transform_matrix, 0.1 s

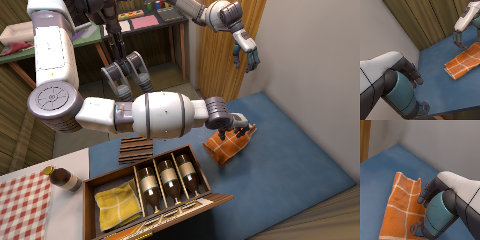R 747 27 83, 0 -1 -100, 42 91 -1, 51, tips 21 22 153, 30 93 154, 6 93 154. L 588 334 202, 19 -3 -98, -97 16 -19, 46, tips 21 -25 153, 30 -91 155, 6 -91 154. Base. Camera 898 -389 717, -47 40 -79, 70 71 -6
right matrix: -0.908 0.419 -0.004 0.747 0.419 0.908 -0.008 0.027 0.000 -0.009 -1.000 0.083; gripper: 0.051; thumb: 0.021 0.022 0.153; index: 0.030 0.093 0.154; middle: 0.006 0.093 0.154
left matrix: -0.167 -0.968 0.186 0.588 -0.986 0.165 -0.026 0.334 -0.005 -0.187 -0.982 0.202; gripper: 0.046; thumb: 0.021 -0.025 0.153; index: 0.030 -0.091 0.155; middle: 0.006 -0.091 0.154
base: 0.000 0.000 0.000

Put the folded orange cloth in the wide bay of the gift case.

right matrix: -0.962 0.272 -0.011 0.745 0.272 0.962 -0.007 0.041 0.009 -0.010 -1.000 0.076; gripper: 0.050; thumb: 0.021 0.023 0.153; index: 0.030 0.094 0.154
left matrix: -0.166 -0.969 0.182 0.589 -0.986 0.164 -0.026 0.333 -0.005 -0.184 -0.983 0.201
